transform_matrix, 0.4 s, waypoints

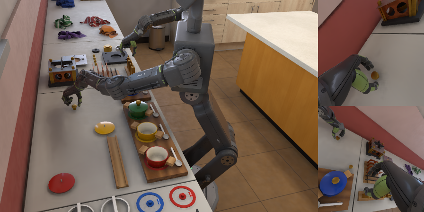R 384 -333 228, -1 0 -100, 100 0 -1, 42, tips 15 18 124, 23 75 125, 6 76 125, -10 40 66, -22 39 60. L 641 -31 39, 0 0 -100, -99 13 0, 45, tips 15 -17 124, 23 -77 125, 6 -78 126, -10 -41 66, -21 -39 60. Base. Camera 70 1233 936, 6 -83 -56, -99 -10 4
right matrix: -0.003 1.000 -0.012 0.384 1.000 0.003 0.004 -0.333 0.004 -0.012 -1.000 0.228; gripper: 0.042; thumb: 0.015 0.018 0.124; index: 0.023 0.075 0.125; middle: 0.006 0.076 0.125; ring: -0.010 0.040 0.066; little: -0.022 0.039 0.060
left matrix: -0.133 -0.991 -0.001 0.641 -0.991 0.133 0.004 -0.031 -0.004 0.002 -1.000 0.039; gripper: 0.045; thumb: 0.015 -0.017 0.124; index: 0.023 -0.077 0.125; middle: 0.006 -0.078 0.126; ring: -0.010 -0.041 0.066; little: -0.021 -0.039 0.060
base: 0.000 0.000 0.000

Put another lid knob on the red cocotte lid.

right matrix: -0.003 1.000 -0.013 0.384 1.000 0.003 0.004 -0.333 0.005 -0.013 -1.000 0.228; index: 0.024 0.076 0.125; little: -0.021 0.039 0.060
left matrix: -0.133 -0.991 0.000 0.640 -0.991 0.133 0.005 -0.032 -0.005 0.001 -1.000 0.027; gripper: 0.046; thumb: 0.015 -0.016 0.124
